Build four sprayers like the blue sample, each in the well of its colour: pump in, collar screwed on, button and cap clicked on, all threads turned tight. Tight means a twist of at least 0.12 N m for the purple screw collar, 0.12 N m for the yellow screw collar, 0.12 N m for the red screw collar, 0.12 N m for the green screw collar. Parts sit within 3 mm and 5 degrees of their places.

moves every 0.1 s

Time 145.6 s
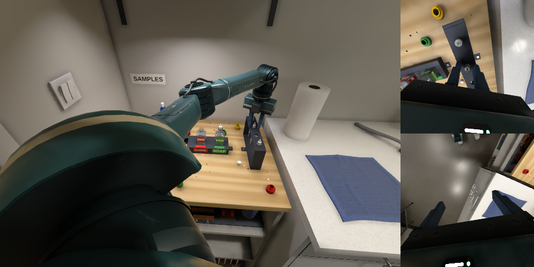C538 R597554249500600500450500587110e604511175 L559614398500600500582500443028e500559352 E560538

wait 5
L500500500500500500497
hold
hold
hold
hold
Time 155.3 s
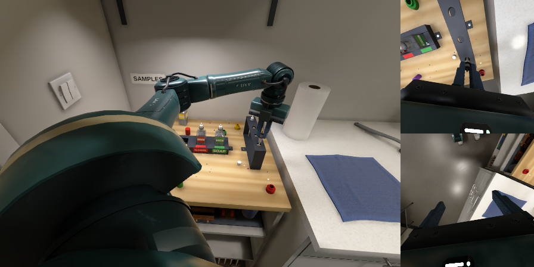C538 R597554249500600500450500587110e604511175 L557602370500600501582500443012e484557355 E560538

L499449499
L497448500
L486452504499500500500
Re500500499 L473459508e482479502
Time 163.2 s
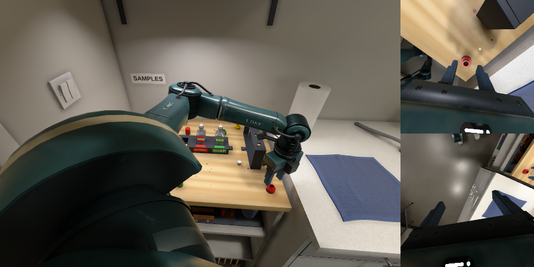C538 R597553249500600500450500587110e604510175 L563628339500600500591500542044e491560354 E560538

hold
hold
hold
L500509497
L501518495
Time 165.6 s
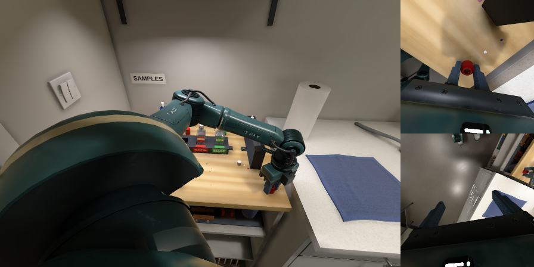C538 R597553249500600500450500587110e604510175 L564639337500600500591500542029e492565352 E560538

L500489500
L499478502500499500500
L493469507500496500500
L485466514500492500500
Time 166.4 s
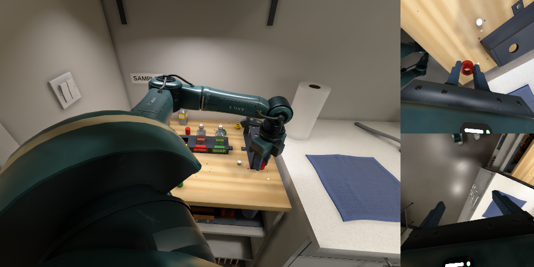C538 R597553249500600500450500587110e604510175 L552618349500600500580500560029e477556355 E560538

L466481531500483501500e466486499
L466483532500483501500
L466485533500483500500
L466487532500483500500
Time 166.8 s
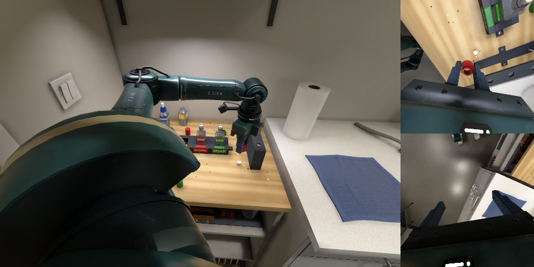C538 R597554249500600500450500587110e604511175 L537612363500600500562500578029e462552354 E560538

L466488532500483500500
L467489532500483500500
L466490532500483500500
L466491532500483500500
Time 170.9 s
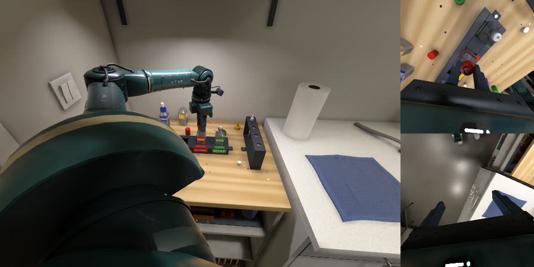C538 R597554249500600500450500587110e604511175 L504614395500600500522500403029e445549349 E560538

L500501501500558500500
L500501500500558500500
L500501500500558500500
L500501500500558500500
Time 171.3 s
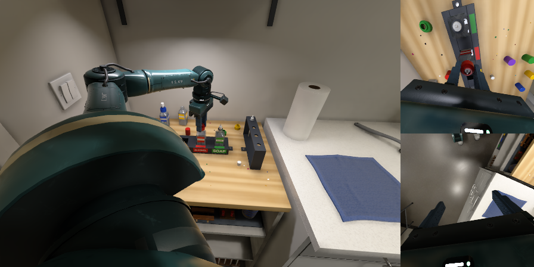C538 R597554249500600500450500587110e604511175 L504614395500600500441500419029e445549349 E560538

L500501501500558500500
L500501501500559500500
L500501500499559501500
L500501500499558501500
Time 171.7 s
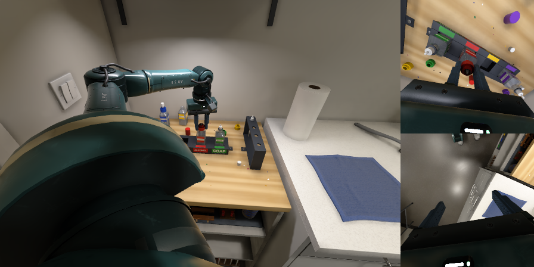C538 R597554249500600500450500587110e604511175 L504614395500600500400500492029e445549349 E560538

L500502500500557500500
L500502500500551500500
L500501501500543500500
L500501501500530500500
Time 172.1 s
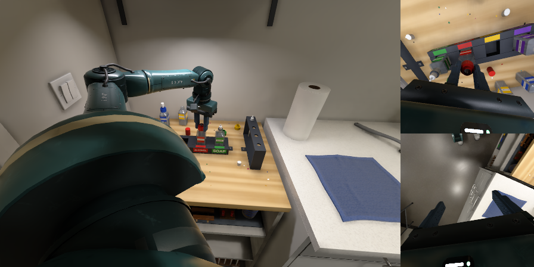C538 R597554249500600500450500587110e604511175 L504614395500600500418500558029e445549349 E560538

L500501501500519500509
L500501501500509501500
L500501500500503501500
hold
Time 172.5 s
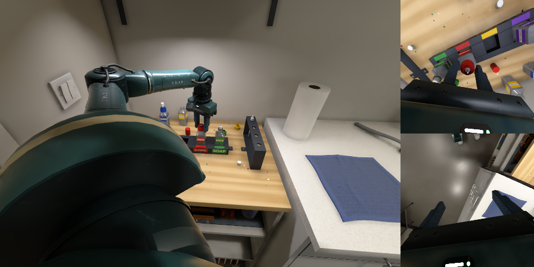C538 R597554249500600500450500587110e604511175 L504615395499600500426500567038e445549349 E560538

L499500500500497500500
L499500500500480500500
L500500500501462500500
L500500500501451500500
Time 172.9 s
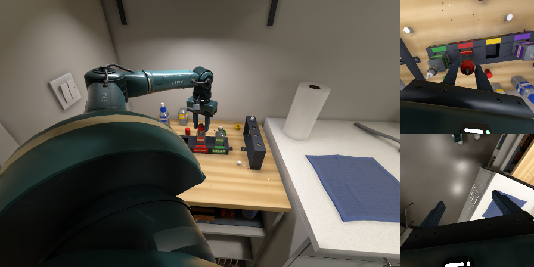C538 R597554249500600500450500587110e604511175 L504615395499600500407499536038e445549349 E560538

L500500500500447500500
L500500500500445500500
L501500500501444500500
L500500500501444500500
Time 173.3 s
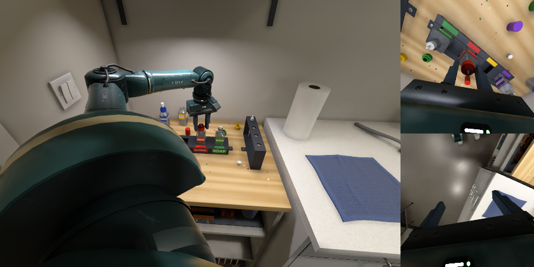C538 R597554249500600500450500587110e604511175 L504615395499600500410499457038e445550349 E560538

L500500500501445500500
L500500500500444500500
L500500500500444499500
L500500500501444500500
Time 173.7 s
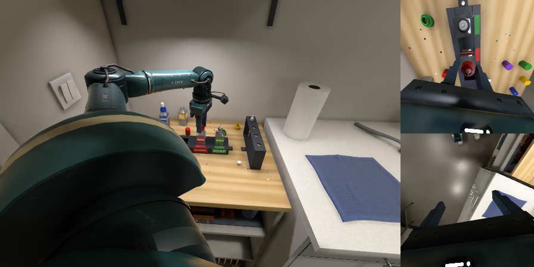C538 R597554249500600500450500587110e604511175 L504615395500600500470500404038e445550349 E560538

L500500500501445500500
L500500500501445500500
L500500500500444500500
L500500500500444500500
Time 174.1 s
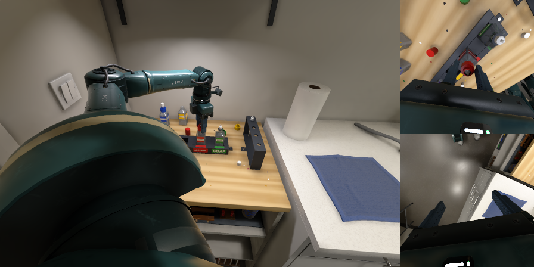C538 R597554249500600500450500587110e604511175 L504615395500600500550500413038e445550349 E560538

L500500500501445500500
L500500500501445500500
L500500500500444500500
L500500500500444500500e500499501
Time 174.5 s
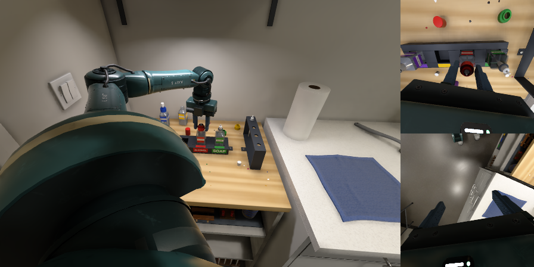C538 R597554249500600500450500587110e604511175 L504615395500600500597500477038e445550349 E560538

L500500500501444500500
L500500500501444500500
L500500500500445500500
L500500500500445500500
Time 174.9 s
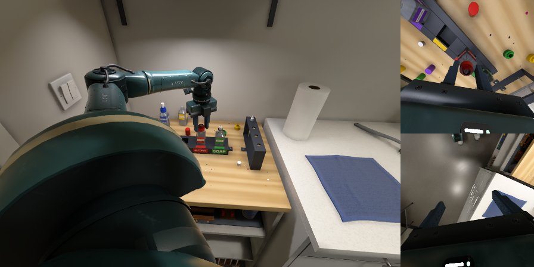C538 R597554249500600500450500587110e604511175 L504615395500600500583500555038e445550349 E560538

L500500500500444500500
L500500500501444500500
L500500500501446500500
L500500500500451500500
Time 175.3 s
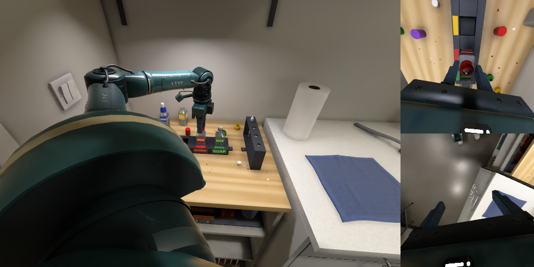C538 R597554249500600500450500587110e604511175 L504615395500600500518500598038e445550349 E560538

L500500500500459500500
L500500500500471500500
L500500500500482500486
L500500500500491500500
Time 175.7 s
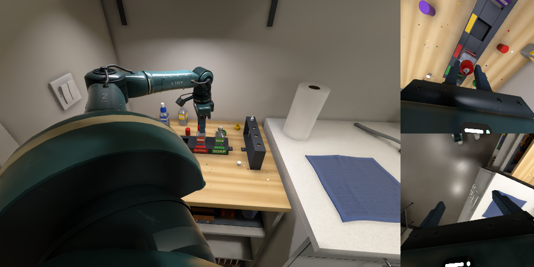C538 R597554249500600500450500587110e604511175 L504615395500600500480500598030e445550349 E560538

hold
hold
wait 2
L500500500500514500500
L500500500500529500500
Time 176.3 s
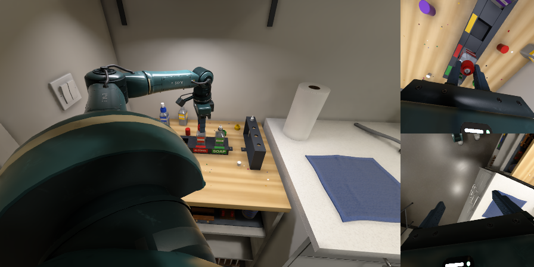C538 R597554249500600500450500587110e604511175 L504615395500600500487500599029e445550349 E560538

L500500500500543500500
L500500500500552500500
L500500500500556500500
L500500501500556500500
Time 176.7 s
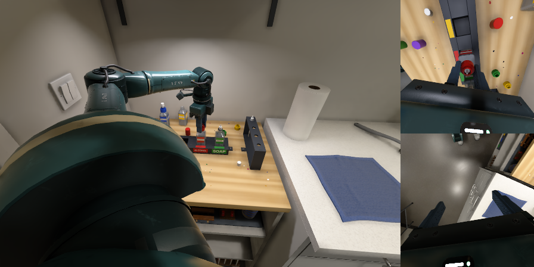C538 R597554249500600500450500587110e604511175 L504615395500600500555500584029e445550349 E560538

L500500501500556500500
L500500501500557500500
L500501500500557500500
L499501500500557501500
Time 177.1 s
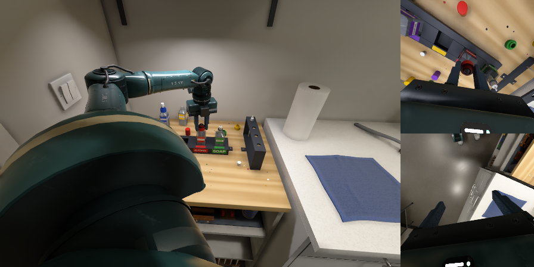C538 R597554249500600500450500587110e604511175 L504615395500600499599500516029e445550349 E560538

L499501500500557501500
L500501501500557500500
L500501501500557500500
L500501501500556500500
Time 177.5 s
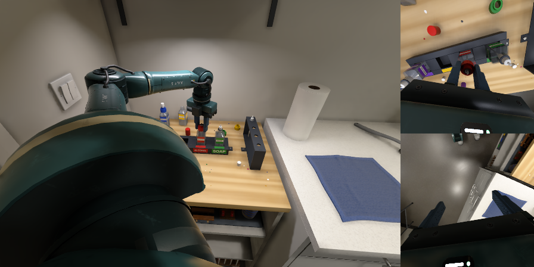C538 R597554249500600500450500587110e604511175 L504615395500600499578500437029e445550349 E560538

L499501501500556500500
L499501501500557500500
L500501501501557500500
L500501501501557500500
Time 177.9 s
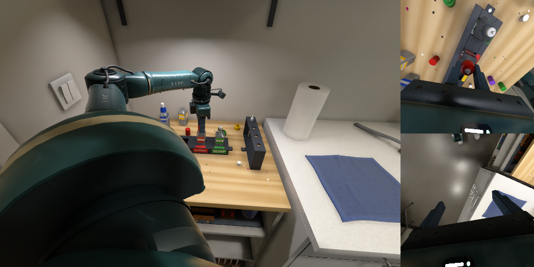C538 R597554249500600500450500587110e604511175 L504616395500600499506499400029e445550349 E560538

L500500501500557500500
L500500501500557500500
L500500501500557500500
L500500501501557500500
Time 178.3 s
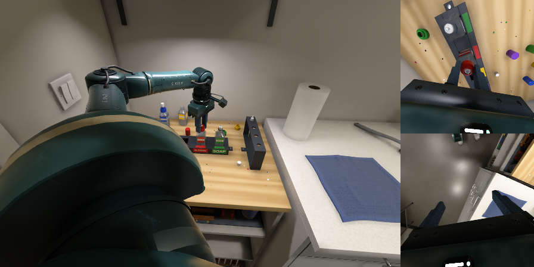C538 R597554249500600500450500587110e604511175 L504616395500600499430499429029e445550349 E560538

L500500500500557500500
L500500500500557500500
L501501500500557500500
L500500500500555500500
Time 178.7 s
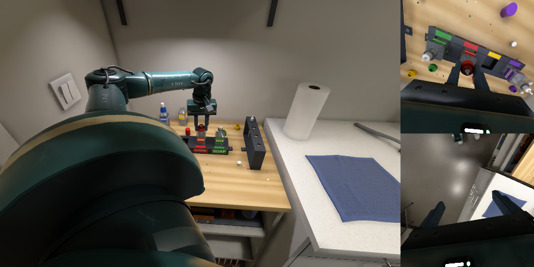C538 R597554249500600500450500587110e604511175 L504616395500600500400500505029e445550349 E560538

L500500500500550500500
L500500501500542500500
L500500501500530500500
L500500500500519500510
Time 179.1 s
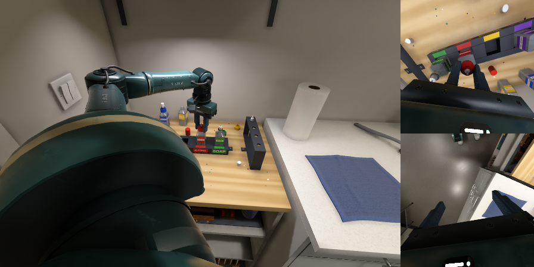C538 R597554249500600500450500587110e604511175 L504616395500600500421500561029e445550349 E560538

L500500500500509500509
hold
hold
L500500500500497500500
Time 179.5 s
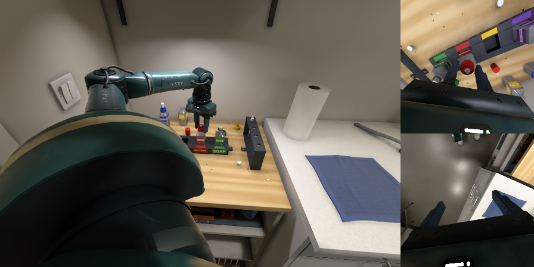C538 R597554249500600500450500587110e604511175 L504616395500600500426500568038e445550349 E560538

L500500500500481500500
L500501500500462500500
L500501500500451500500
L500500500500447500500
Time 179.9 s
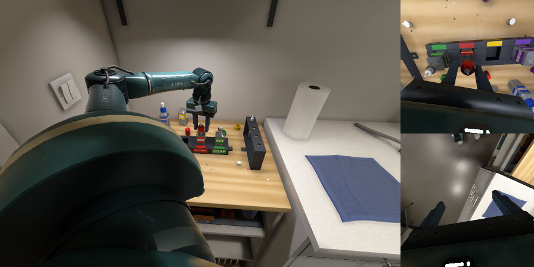C538 R597554249500600500450500587110e604511175 L504616395500600500404500527038e445551349 E560538

L500499500501445500500
L500500500501444500500
L500500500500444500500
L500500500500444500500
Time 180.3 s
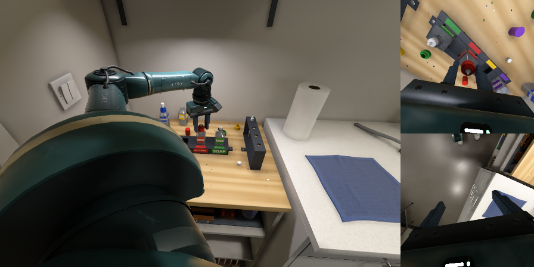C538 R597554249500600500450500587110e604511175 L504616395500600500414500448038e445551349 E560538

L500500500500445500500
L500500500501445500500
L500500500501444500500
L500500500500444500500
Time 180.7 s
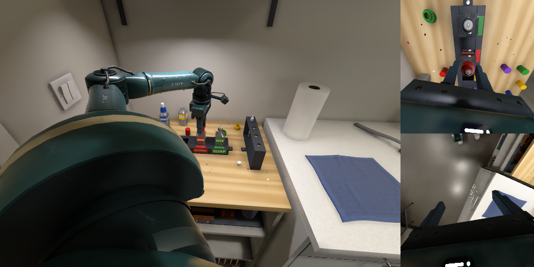C538 R597554249500600500450500587110e604511175 L504616395500600500479500402038e445551349 E560538

L500500500500444500500
L500500500501445500500
L500500500501445500500
L500500500500444500500
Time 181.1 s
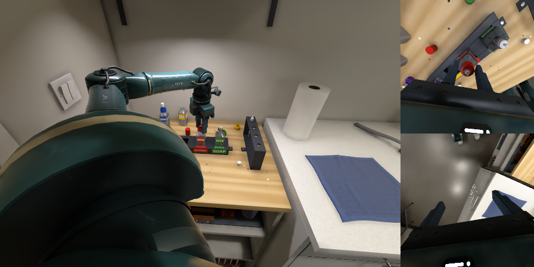C538 R597554249500600500450500587110e604511175 L504616395500600500557500418038e445551349 E560538

L500500500500444500500
L500500500501445500500
L500500500501445500500
L500500500501444500500
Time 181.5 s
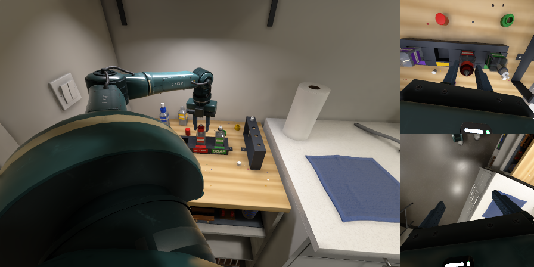C538 R597554249500600500450500587110e604511175 L504616395500600500599500485038e445551349 E560538

L500500500500444500500
L500500500500444500500
L500500500500444500500
L500500500501445500500
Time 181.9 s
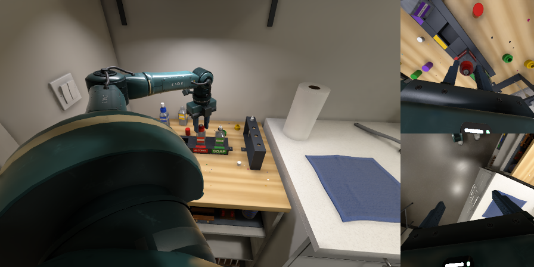C538 R597554249500600500450500587110e604511175 L504616395500600500578500563038e445551349 E560538

L500500500501445500500
L500500500500446500500
L500500500500451500500
L500500500500459500500
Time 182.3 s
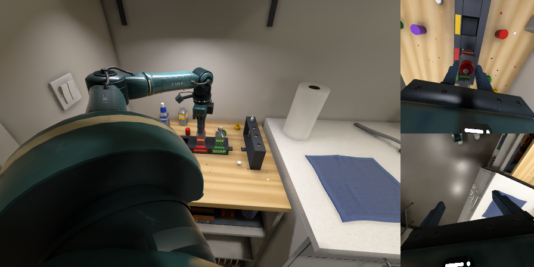C538 R597554249500600500450500587110e604511175 L504616395500600500511500599038e445551349 E560538

L500500500500471500500
L500500500500481500485
L500500500500491500500
hold
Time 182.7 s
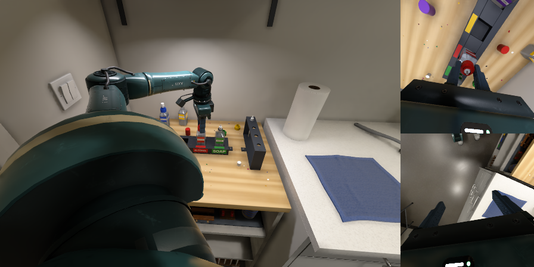C538 R597554249500600500450500587110e604511175 L504616395500600500480500598029e445551349 E560538

hold
hold
hold
L500500500500514500500
L500500500500530500500
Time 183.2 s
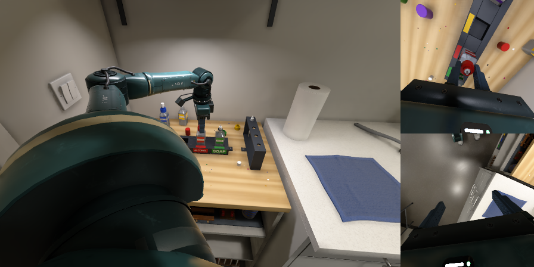C538 R597554249500600500450500587110e604511175 L504616395500600500494500600029e445551349 E560538

L500500500500545500500
L500500500500554500500
L500500500500558500500
L500501500500559500500
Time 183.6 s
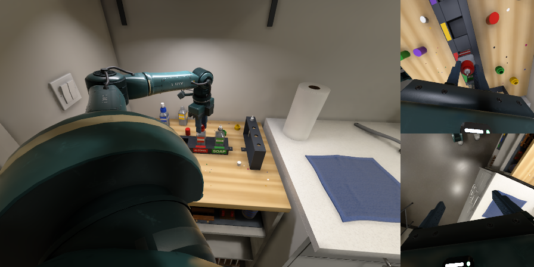C538 R597554249500600500450500587110e604511175 L504616395500600500567500575029e445551349 E560538

L500501500500559500500
L500501501500559500500
L500501501500559500500
L499501501500559500500
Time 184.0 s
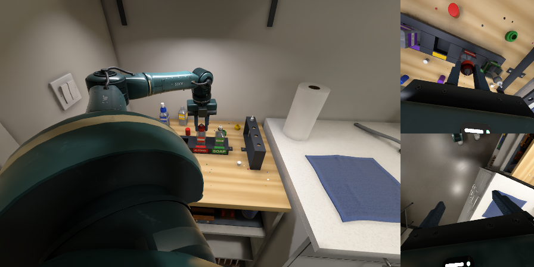C538 R597554249500600500450500587110e604511175 L504616395500600499600500498029e445551349 E560538

L499501500500559500500
L500501500500559501500
L500501500500559501500
L500501501500560500500
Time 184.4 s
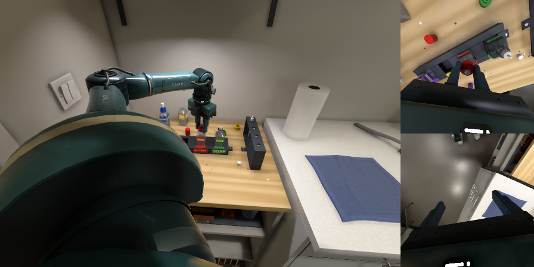C538 R597554249500600500450500587110e604511175 L504616395500600499562500422029e445551349 E560538

L499501501500559500500
L499501501500559500500
L500501501500559500500
L500500501500559500500
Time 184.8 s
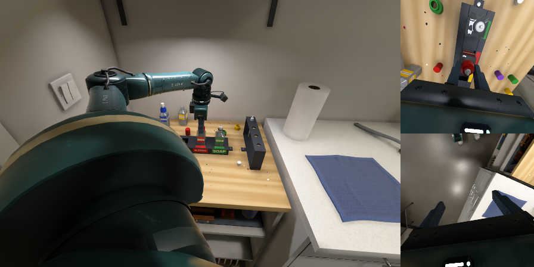C538 R597554249500600500450500587110e604511175 L504616395500600499481499402029e445551349 E560538

L500500501501559500500
L500500501501559500500
L500500501500559500500
L500501501500559500500
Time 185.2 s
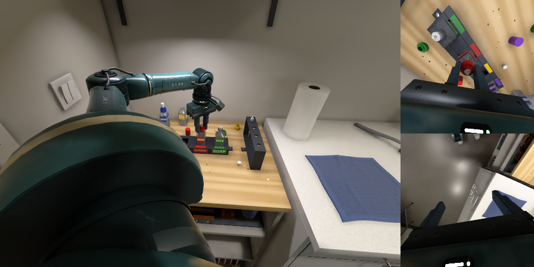C538 R597554249500600500450500587110e604511175 L503616395499600499413499451029e445552349 E560538

L500501501500559499500
L500500500500558499500
L501500500500552500500
L501500500500544501500
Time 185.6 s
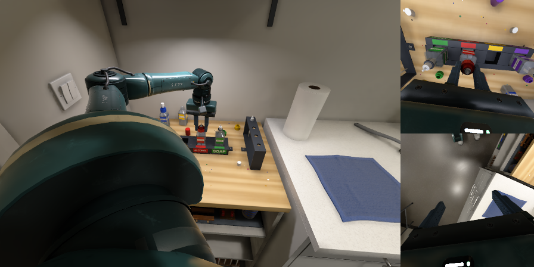C538 R597554249500600500450500587110e604511175 L504617395500600500404500528029e445551349 E560538

L500500500500532501500
L500500500500521500500
L499500500500511500500
hold
